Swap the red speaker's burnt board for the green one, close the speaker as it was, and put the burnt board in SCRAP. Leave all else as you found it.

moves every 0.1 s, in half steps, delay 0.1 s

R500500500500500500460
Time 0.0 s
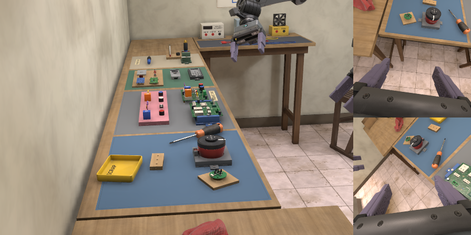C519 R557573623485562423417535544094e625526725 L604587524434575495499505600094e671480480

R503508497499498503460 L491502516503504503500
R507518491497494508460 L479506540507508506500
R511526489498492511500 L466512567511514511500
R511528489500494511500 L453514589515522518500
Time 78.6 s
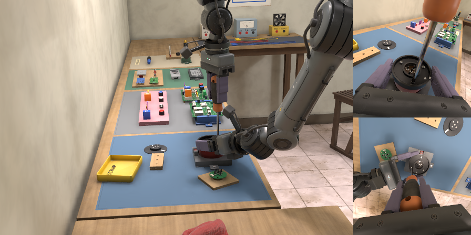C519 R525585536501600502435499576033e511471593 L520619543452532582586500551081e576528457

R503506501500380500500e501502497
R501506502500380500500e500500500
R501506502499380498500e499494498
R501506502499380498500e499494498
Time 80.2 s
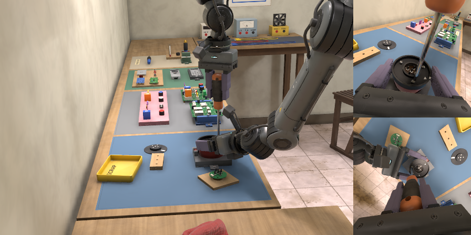C519 R525584537500600501423499564033e512482600 L520619543452532582586500551081e576528457

R500500500502618499500e510530513
R500500500502618499500e504512505
R499500498500618500500e502508506
R500500500500618500500e501508508
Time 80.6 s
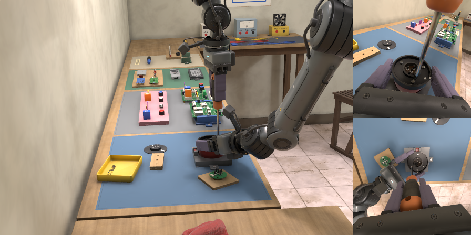C519 R525584536502600501501499600033e514486602 L520619543452532582586500551081e576528457

R500500500500618500500e499500509
R498500501500618500500e498498507
R498500501500618500500e501506508
R500500500500618500500
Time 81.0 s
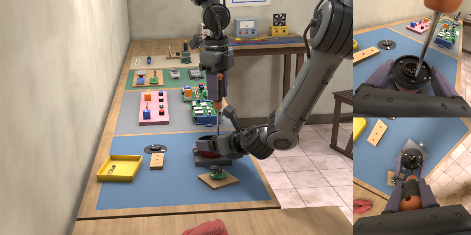C519 R524584537502600499579499562033e514487604 L520619543452532582586500551081e576528457

R500498500502618499500e504510509
R501500502501618497500e502506506
R498500501500618500500e500500504
R501500502500618500500e504508505
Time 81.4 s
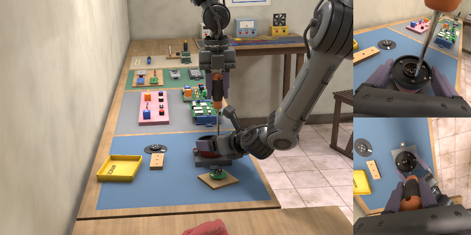C519 R524584537500600498594499467033e514489606 L520619543452532582586500551081e576528457

R502498499500618500500e503504501
R502500499500610500500
R500500500500568500500e503508501
R501500502500524500500
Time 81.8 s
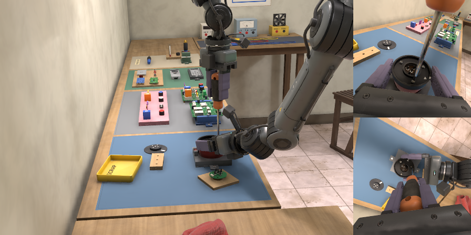C519 R525584537499600498556499417033e515491607 L520619543452532582586500551081e576528457

R500498500500504500500
R500500500
R497502499
R499510498
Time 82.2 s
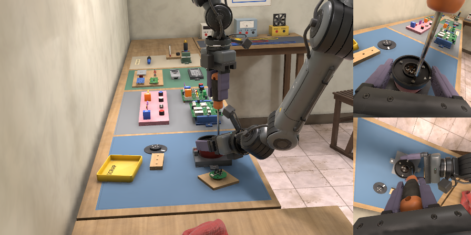C519 R524584537499600498555499417033e515491606 L520619543452532582586500551081e576528457

R500516500500492500500
R500512500500452500500
R500506500500410500500
R500506500498390501500e487468488
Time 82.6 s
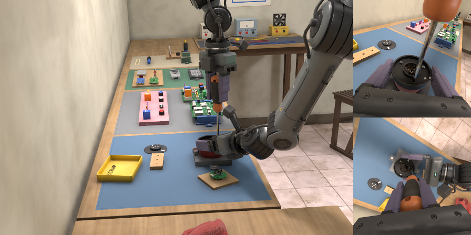C519 R524585537500600498580499441033e515489605 L520619543452532582586500551081e576528457

R500506500498386501500
R502506499498386501500
R502508499499386503500e491464478
R502508499498386501500e492460473
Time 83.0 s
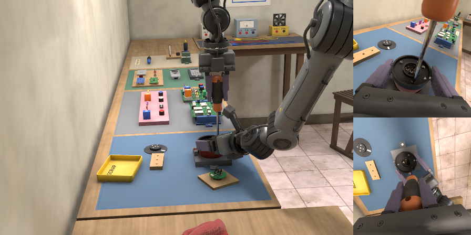C519 R524585537502600499598498521033e512481601 L520619543452532582586500551081e576528457

R502508499498386501500e494462472
R502508499498386501500e495464472
R503508501498384501500
R503508501498384501500e500482483
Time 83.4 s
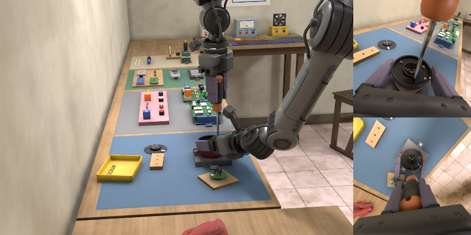C519 R524585536503600500548498588033e511472595 L520619543452532582586500551081e576528457

R503508501498386501500e502498493
R503508501498386501500e503508497
R503508501498386501500e502506499
R503508501498386501500e502508499
